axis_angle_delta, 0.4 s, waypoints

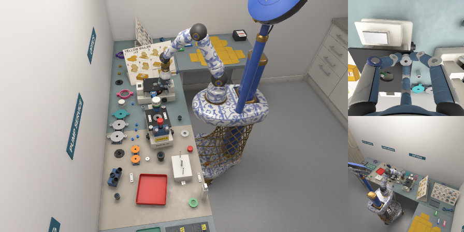R 393 -191 963, 0 0 -100, 46 89 0, 20, tips 0 -18 146, 16 8 146, -16 9 145. Base. Camera 511 1114 2093, -9 -66 -75, -99 14 0

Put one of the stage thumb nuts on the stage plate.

position: 0.1 0.0 0.0; rotation: 0.00 0.00 -1.00 53.0; gripper: 0.5; thumb: 0.0 2.1 -1.1; index: -2.9 -1.4 -2.0; middle: 2.4 -1.6 -1.7
